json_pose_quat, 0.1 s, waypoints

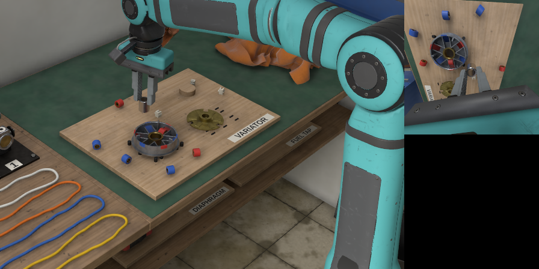R 657 -77 96, 0 0 -100, 97 22 0, 23. Camera -175 846 893, 48 -66 -58, -78 -63 7
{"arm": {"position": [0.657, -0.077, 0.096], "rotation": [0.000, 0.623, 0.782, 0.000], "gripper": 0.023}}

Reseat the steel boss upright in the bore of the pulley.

{"arm": {"position": [0.609, -0.053, 0.097], "rotation": [0.000, 0.663, 0.749, 0.000], "gripper": 0.000}}
